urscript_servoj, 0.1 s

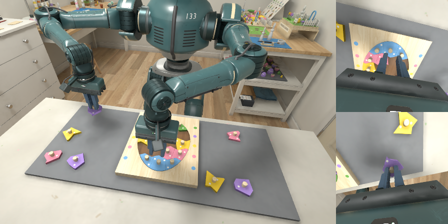R joints 93 62 -100 117 -92 84 -126, 401 -264 86, -1 -1 -100, 2 -100 1, 12. L joints 89 9 -94 60 -89 86 -127, 561 33 87, 0 -1 -100, 2 -100 1, 24. Torso joints 310. Base. Camera 885 113 529, -75 -12 -65, -19 98 4
servoj([1.6316, 1.0777, -1.7478, 2.0335, -1.6015, 1.4589, -2.2051]) # right
rq_move(226) # right
servoj([1.5452, 0.1542, -1.6328, 1.0520, -1.5531, 1.4946, -2.2246]) # left
rq_move(199) # left
set_torso([0.310])
set_base([0.000, 0.000, 0.0000])

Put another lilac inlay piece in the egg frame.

servoj([1.6438, 0.8757, -1.7573, 2.0068, -1.5780, 1.4383, -2.2254]) # right
rq_move(254) # right
servoj([1.5481, 0.2520, -1.6336, 1.1105, -1.5534, 1.4939, -2.2902]) # left
set_base([0.000, 0.000, -0.0001])
